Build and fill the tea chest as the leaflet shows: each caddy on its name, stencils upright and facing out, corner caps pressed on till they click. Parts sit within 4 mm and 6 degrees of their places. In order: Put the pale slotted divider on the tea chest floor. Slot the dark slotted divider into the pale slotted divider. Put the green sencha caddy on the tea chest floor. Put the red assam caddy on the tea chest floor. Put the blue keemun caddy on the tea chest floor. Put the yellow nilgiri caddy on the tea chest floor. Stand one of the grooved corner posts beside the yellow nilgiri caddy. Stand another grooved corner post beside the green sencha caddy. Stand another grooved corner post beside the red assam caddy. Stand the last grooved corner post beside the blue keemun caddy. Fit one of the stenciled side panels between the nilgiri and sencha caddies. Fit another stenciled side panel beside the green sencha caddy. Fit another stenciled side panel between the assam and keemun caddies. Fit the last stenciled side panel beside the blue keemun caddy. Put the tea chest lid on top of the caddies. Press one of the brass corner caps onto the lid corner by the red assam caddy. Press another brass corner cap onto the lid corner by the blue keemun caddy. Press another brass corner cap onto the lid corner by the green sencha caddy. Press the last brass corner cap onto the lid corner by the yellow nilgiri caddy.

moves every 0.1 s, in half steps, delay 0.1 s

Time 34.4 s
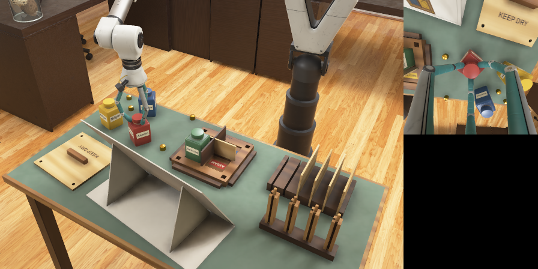C539 R445698522500600500439500579038t500476699i523513699m479513699e455595606

hold
Ri481489494
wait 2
R504476501
R507450498
R519412491498498499500
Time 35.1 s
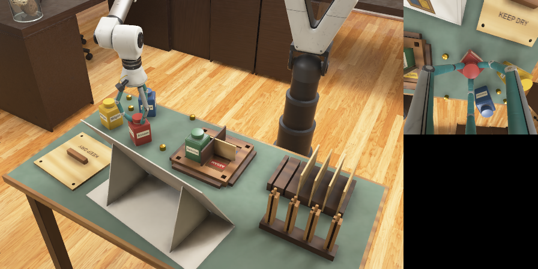C539 R446696522500600501439500579036t500476698i522513699m479512699e455595606

R536384483498496499500
R558374471500492500500
R581380459500486500500
R601396446502480501500e484502456
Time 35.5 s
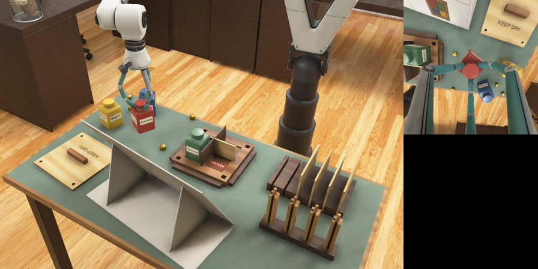C539 R452679519500600500437500577036t500476698i522513699m479512699e456592608

R613410439500476500500e480502438
R625426436500472500500
R629440435500468500500
R634452433502466501500
